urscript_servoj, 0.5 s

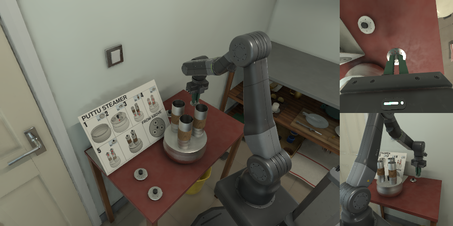R joints -5 38 81 0 60 5, 583 -20 139, 1 0 -100, 0 -100 0, 11. Torso joints 457. Base. Camera -190 590 916, 64 -38 -67, -47 -88 4
servoj([-0.0861, 0.6700, 1.4197, -0.0002, 1.0429, 0.0897])
rq_move(230)
set_torso([0.457])
set_base([0.000, 0.000, 0.0000])

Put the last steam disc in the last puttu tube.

servoj([-0.1802, 0.4126, 1.4849, 0.0016, 1.2414, 0.1836])
rq_move(255)
